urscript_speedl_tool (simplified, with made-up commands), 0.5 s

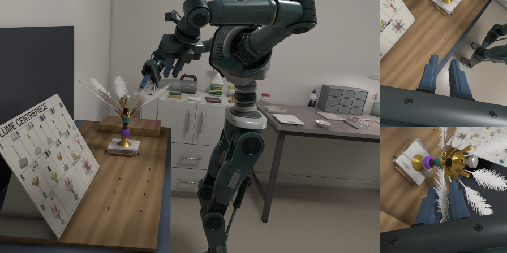R -175 285 1411, -28 63 -73, -23 -78 -58, 18. L -41 140 955, -26 83 50, 88 -1 47, 18. Base. Camera 548, 3 30 95, 99 -11 0

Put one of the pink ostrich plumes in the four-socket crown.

right: speedl(in_tool([-0.083, -0.012, -0.016, 0.25, -0.03, 0.32]), a=5)
right: rq_move(181)
left: speedl(in_tool([0.000, 0.000, 0.000, 0.00, 0.00, 0.00]), a=5)
left: rq_move(213)
set_base([0.000, 0.000, 0.000])
